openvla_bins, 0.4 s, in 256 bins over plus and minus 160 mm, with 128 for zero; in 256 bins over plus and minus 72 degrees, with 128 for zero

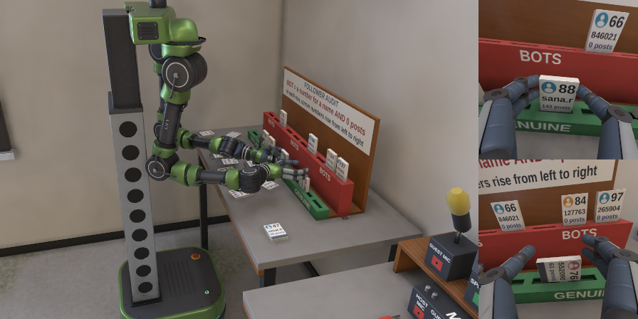R 232 31 1565, 96 -6 28, 28 41 -87, 72, tips 0 -45 146, 12 44 147, -12 44 147. L 187 -17 1755, 94 2 33, 30 41 -86, 53, tips 0 36 145, 12 -35 147, -12 -35 147. Base. Camera 824, 1 -90 -43

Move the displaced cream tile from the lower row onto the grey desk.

132 130 131 128 127 128 196 128 125 128 128 131 128 128 131 128 128 128 128 128 128 128 77 128 128 128 128 128 128 128 128 128 128 128 128
